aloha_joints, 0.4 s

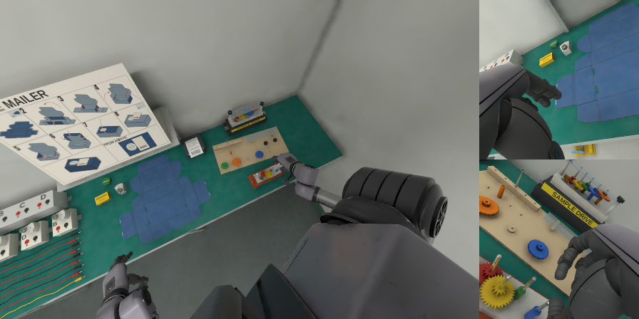R joints -47 22 113 -21 -33 58, 228 -391 911, 7 -1 -100, 92 -38 7, 10, tips 16 28 108, 22 64 110, 5 43 74, -11 41 65, -27 38 59. L joints -20 24 124 14 -65 14, 380 347 1005, 0 0 -100, -100 0 0, 96, tips 15 12 123, 26 -105 124, 5 -106 125, -16 -106 122, -40 -102 103. Torso joints 642. Base. Camera 197 -42 1729, 24 -27 -93, -74 -67 0
[-0.347, 0.413, 2.162, 0.245, -1.141, 0.249, 1.00, 0.015, 0.012, 0.123, 0.026, -0.105, 0.124, 0.005, -0.106, 0.125, -0.016, -0.106, 0.122, -0.040, -0.102, 0.103, -0.826, 0.376, 1.966, -0.374, -0.576, 1.014, 0.11, 0.016, 0.028, 0.108, 0.022, 0.064, 0.110, 0.005, 0.043, 0.074, -0.011, 0.041, 0.065, -0.027, 0.038, 0.059, 0.642, 0.000, 0.000, 0.000]

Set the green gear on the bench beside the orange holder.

[-0.347, 0.410, 2.163, 0.242, -1.142, 0.247, 1.00, 0.015, 0.012, 0.123, 0.026, -0.105, 0.124, 0.005, -0.106, 0.125, -0.016, -0.106, 0.122, -0.040, -0.102, 0.103, -0.696, 0.246, 2.101, -0.263, -0.796, 0.745, 0.11, 0.016, 0.029, 0.108, 0.023, 0.064, 0.110, 0.005, 0.043, 0.074, -0.012, 0.041, 0.065, -0.027, 0.038, 0.059, 0.642, 0.000, 0.000, 0.000]
